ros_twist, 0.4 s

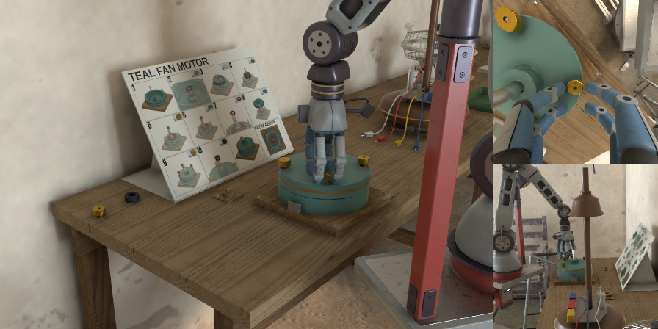R 576 214 110, 0 0 -100, -99 14 0, 28, tips 19 -22 146, 18 22 147, -18 21 146, -18 -21 146. Base. Camera -348 608 530, 90 -23 -38, -26 -97 0

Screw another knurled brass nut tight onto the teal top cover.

twist: {linear: {x: -0.023, y: -0.006, z: 0.000}, angular: {x: 0.00, y: 0.00, z: 1.39}}
gripper: {position: 0.028}
thumb: {thumb_x: 0.000, thumb_y: 0.000, thumb_z: 0.000}
index: {index_x: 0.000, index_y: 0.000, index_z: 0.000}
middle: {middle_x: 0.000, middle_y: 0.000, middle_z: 0.000}
ring: {ring_x: 0.000, ring_y: 0.000, ring_z: 0.000}
cmd_vel: {linear: {x: 0.000, y: 0.000}, angular: {z: 0.000}}
